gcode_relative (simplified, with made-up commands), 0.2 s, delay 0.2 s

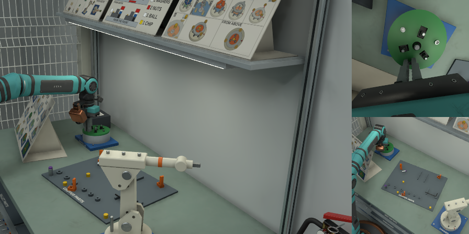R 808 -8 78, 0 0 -100, 23 -97 0, 9. Base. Camera -455 -1405 797, 78 54 -33, 58 -81 4

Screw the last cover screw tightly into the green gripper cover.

G91 G1 X0.5 Y0.4 Z0.4 A-0.2 B0.1 C16.6 S23.6
